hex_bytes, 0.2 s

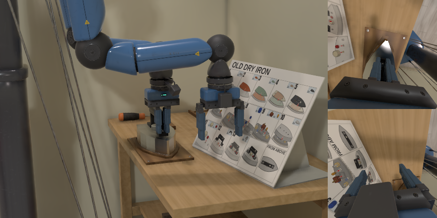R 139 383 1399, 0 100 1, -97 0 -26, 94. L -15 414 1578, 0 100 0, -97 0 -26, 14. Base. Camera 1296, -1 22 98, 100 3 0

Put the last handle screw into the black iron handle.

800800800800800800000800800800800800800B91800800800
